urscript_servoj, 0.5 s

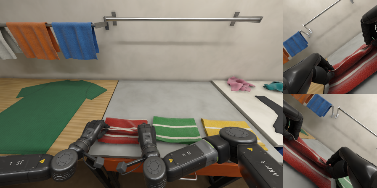R joints 73 23 -102 128 -15 -99 97, 449 4 215, 62 10 -78, 78 9 62, 1, tips 15 38 124, 21 55 127, 1 54 127, -13 47 122, -28 49 109. L joints 85 66 -114 136 -25 -61 107, 467 184 215, 61 -16 -78, -77 15 -62, 0, tips 17 -39 124, 22 -54 127, 2 -50 126, -13 -47 122, -28 -49 109. Torso joints 212. Base. Head 0 30. Camera 146 2 681, 80 0 -60, 0 -100 0
servoj([1.2777, 0.3998, -1.7825, 2.2333, -0.2696, -1.7315, 1.6844]) # right
rq_move(251) # right
set_thumb([0.015, 0.038, 0.124]) # right
set_index([0.021, 0.055, 0.127]) # right
set_middle([0.001, 0.054, 0.127]) # right
set_ring([-0.013, 0.047, 0.122]) # right
set_little([-0.028, 0.049, 0.109]) # right
servoj([1.4771, 1.1457, -1.9943, 2.3751, -0.4328, -1.0697, 1.8598]) # left
rq_move(255) # left
set_thumb([0.017, -0.039, 0.124]) # left
set_index([0.022, -0.054, 0.127]) # left
set_middle([0.002, -0.050, 0.126]) # left
set_ring([-0.013, -0.047, 0.122]) # left
set_little([-0.028, -0.049, 0.109]) # left
set_torso([0.212])
set_base([0.000, 0.000, 0.0000])
set_head([0.0011, 0.5200])

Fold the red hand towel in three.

servoj([1.2571, 0.3980, -1.8094, 2.2266, -0.3184, -1.7366, 1.6947]) # right
rq_move(255) # right
set_thumb([0.021, 0.077, 0.103]) # right
set_index([0.018, 0.027, 0.113]) # right
set_middle([0.005, 0.039, 0.119]) # right
set_little([-0.027, 0.048, 0.109]) # right
servoj([1.4345, 1.1390, -1.9993, 2.3656, -0.5000, -1.0898, 1.8872]) # left
set_thumb([0.020, -0.077, 0.102]) # left
set_index([0.018, -0.026, 0.112]) # left
set_middle([0.005, -0.039, 0.119]) # left
set_base([0.000, 0.000, 0.0001])
